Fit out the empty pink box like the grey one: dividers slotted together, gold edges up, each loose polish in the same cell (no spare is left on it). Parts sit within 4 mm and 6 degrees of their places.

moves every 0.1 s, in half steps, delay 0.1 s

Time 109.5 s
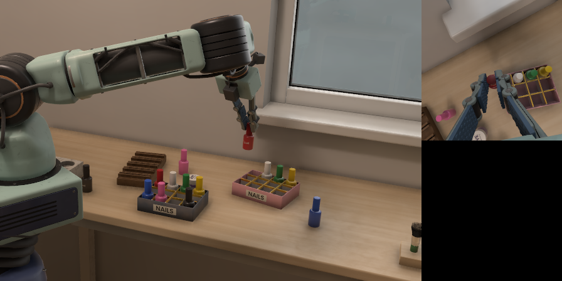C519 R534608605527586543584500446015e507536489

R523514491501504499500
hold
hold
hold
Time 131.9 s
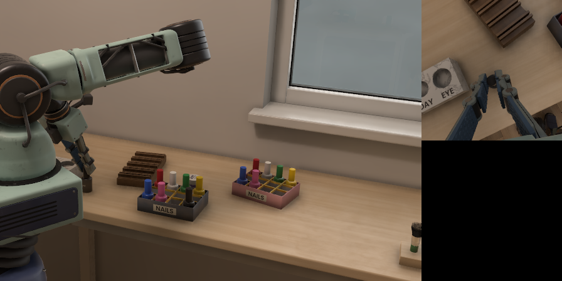C519 R426634583524588540585500448015e490545535

R500482500
R500468500
R500460500e504478490
R500460500e504480490
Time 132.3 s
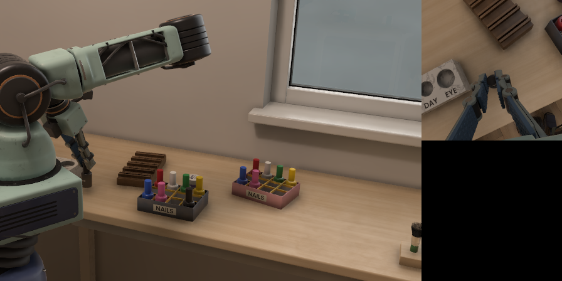C519 R426630583524588541585500448015e490543534

R500476500
R500492500
hold
hold
R503478500500502500500
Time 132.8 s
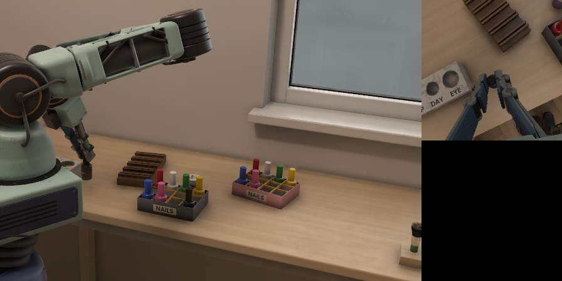C519 R426625583524588540585500448015e490540533

R511454500500504500500
R535438498500506500500e522466454
R561438495500508500500e535468430
R583450495500508500500e541474412
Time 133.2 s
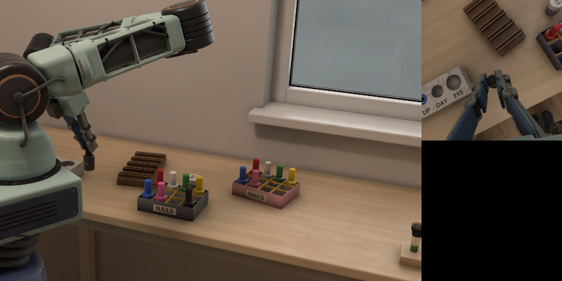C519 R430617583525588540584500446015e493535528

R595466495500508500500e543486405
R603482494500510500500e538496403
R606490494500510500500e533504406
R606496494501510499500e527506409
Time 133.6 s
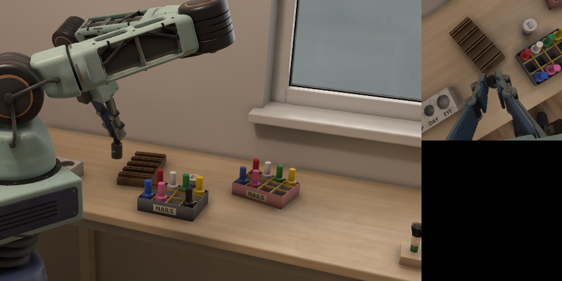C519 R449609581527589538580500440015e502531507

R605500493501510499500e520508416
R605500493500510497500e516510423
R606500492499510499500e512508428
R606500492500508500500e506508433
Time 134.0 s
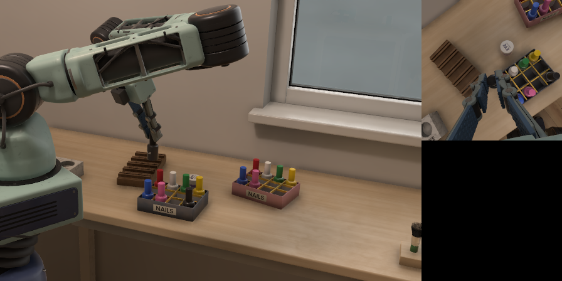C519 R472609580530588536576500435015e507533489

R605500493501508499500e505512441
R605500493501510499500e502510449
R605500493500510500500e500508460
R605500493500510500500e500510466
